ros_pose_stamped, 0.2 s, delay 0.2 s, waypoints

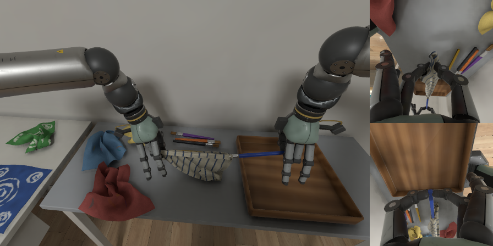R 496 -248 142, 0 0 -100, -100 1 0, 3, tips 0 -13 129, 23 77 145, 0 8 130, -23 87 141. L 504 114 106, -1 -34 -94, 100 -1 0, 0, tips 0 13 146, 23 -86 142, 0 -4 148, -23 -77 145. Base. Camera 139 7 552, 75 7 -65, 9 -100 0
right_pose: {position: {x: 0.4958, y: -0.2482, z: 0.1416}, orientation: {x: 0.705, y: -0.709, z: -0.001, w: 0.000}}
right_gripper: {position: 0.0032}
right_thumb: {thumb_x: 0.0000, thumb_y: -0.0128, thumb_z: 0.1287}
right_index: {index_x: 0.0230, index_y: 0.0773, index_z: 0.1447}
right_middle: {middle_x: 0.0000, middle_y: 0.0080, middle_z: 0.1297}
right_ring: {ring_x: -0.0230, ring_y: 0.0872, ring_z: 0.1412}
left_pose: {position: {x: 0.5036, y: 0.1143, z: 0.1057}, orientation: {x: 0.701, y: 0.691, z: -0.126, w: 0.122}}
left_gripper: {position: 0.0000}
left_thumb: {thumb_x: 0.0000, thumb_y: 0.0125, thumb_z: 0.1461}
left_index: {index_x: 0.0230, index_y: -0.0856, index_z: 0.1422}
left_middle: {middle_x: 0.0000, middle_y: -0.0043, middle_z: 0.1483}
left_ring: {ring_x: -0.0230, ring_y: -0.0771, ring_z: 0.1450}
base: {forward: 0.0000, left: 0.0000, turn_left: 0.000}

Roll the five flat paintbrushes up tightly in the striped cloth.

right_pose: {position: {x: 0.4962, y: -0.2536, z: 0.1386}, orientation: {x: 0.705, y: -0.709, z: 0.000, w: 0.001}}
right_gripper: {position: 0.0000}
right_thumb: {thumb_x: 0.0000, thumb_y: -0.0041, thumb_z: 0.1231}
right_index: {index_x: 0.0230, index_y: 0.0778, index_z: 0.1447}
right_middle: {middle_x: 0.0000, middle_y: -0.0069, middle_z: 0.1199}
right_ring: {ring_x: -0.0230, ring_y: 0.0884, ring_z: 0.1407}
left_pose: {position: {x: 0.5033, y: 0.1129, z: 0.1049}, orientation: {x: 0.700, y: 0.691, z: -0.128, w: 0.125}}
left_thumb: {thumb_x: 0.0000, thumb_y: -0.0063, thumb_z: 0.1372}
left_index: {index_x: 0.0230, index_y: -0.0887, index_z: 0.1400}
left_middle: {middle_x: 0.0000, middle_y: 0.0244, middle_z: 0.1315}
left_ring: {ring_x: -0.0230, ring_y: -0.0772, ring_z: 0.1449}
base: {forward: 0.0002, left: 0.0000, turn_left: 0.000}
